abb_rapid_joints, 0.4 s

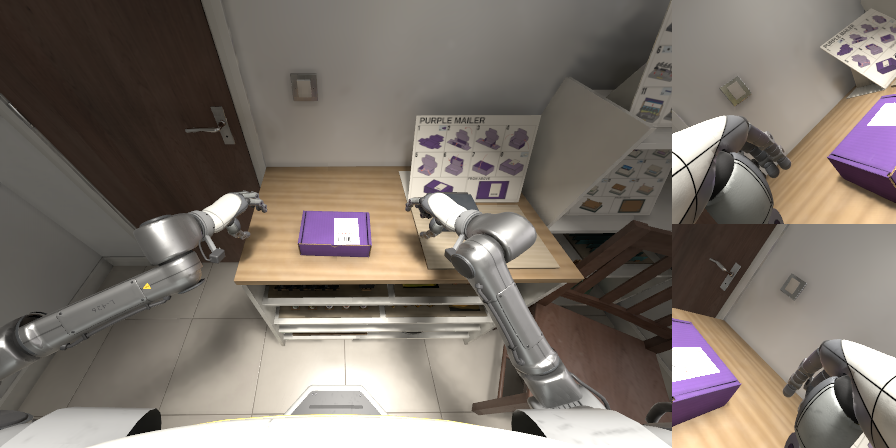R joints 4 28 -14 135 24 -66 11, 559 -216 973, 38 18 -91, 82 39 42, 42, tips 12 11 134, 16 91 135, 7 47 80, -11 43 71. L joints 13 61 -40 132 8 -44 53, 558 225 972, 39 -18 -91, -82 38 -43, 63, tips 12 -11 134, 25 -91 136, 7 -90 135, -11 -91 131. Torso joints 777. Base. Head 0 50. Camera 131 1 1471, 64 0 -77, 0 -100 0
T_ROB_R: MoveAbsJ [4.5,28.4,-13.8,135.0,23.9,-65.5,11.3], vmax, fine, tool0;
T_ROB_R: g_MoveTo 42.0;
T_ROB_R: Set_thumb [12.1,10.8,134.1];
T_ROB_R: Set_index [16.3,90.6,135.1];
T_ROB_R: Set_middle [6.8,47.4,80.1];
T_ROB_R: Set_ring [-10.9,43.4,71.1];
T_ROB_L: MoveAbsJ [12.7,61.0,-39.5,132.4,7.5,-43.9,53.3], vmax, fine, tool0;
T_ROB_L: g_MoveTo 63.0;
T_ROB_L: Set_thumb [12.2,-11.3,133.9];
T_ROB_L: Set_index [25.2,-90.6,135.8];
T_ROB_L: Set_middle [6.6,-90.3,135.3];
T_ROB_L: Set_ring [-11.4,-91.2,131.4];
Set_torso [777.0];
Set_base [0.0,0.0,0.0];
Set_head [0.1,49.9];

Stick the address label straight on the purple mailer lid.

Stop;
